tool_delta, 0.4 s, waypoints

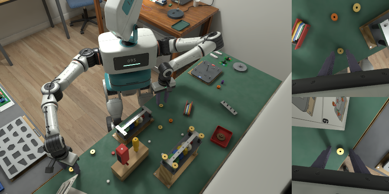R -349 1014 399, 0 100 0, -93 0 36, 64. L 113 979 806, 0 100 0, -92 0 -40, 40. Base. Camera 1029, 1 76 65, 100 -2 0

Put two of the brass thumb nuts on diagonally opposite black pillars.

R500500500 L500500534500500500500 B500500500
